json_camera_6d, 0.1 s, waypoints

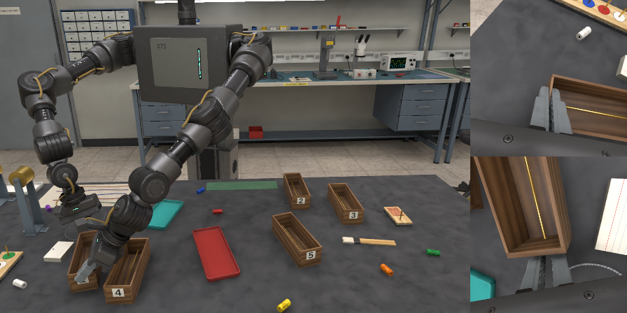R -423 240 1060, 31 91 28, -93 35 -10, 10. L -376 292 868, -64 75 14, -23 -36 90, 3. Base. Camera 635, -2 -93 -37
{"right": {"position": [-0.423, 0.240, 1.060], "rotation": [0.189, 0.233, -0.954, -0.933, 0.346, -0.100], "gripper": 0.010}, "left": {"position": [-0.376, 0.292, 0.868], "rotation": [-0.734, -0.546, -0.404, -0.227, -0.364, 0.903], "gripper": 0.003}, "base": [0.000, 0.000, 0.000]}

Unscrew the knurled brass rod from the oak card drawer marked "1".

{"right": {"position": [-0.420, 0.241, 1.062], "rotation": [0.271, 0.233, -0.934, -0.931, -0.183, -0.316], "gripper": 0.000}, "left": {"position": [-0.375, 0.292, 0.869], "rotation": [-0.732, -0.549, -0.403, -0.231, -0.357, 0.905], "gripper": 0.000}, "base": [0.000, 0.000, 0.000]}
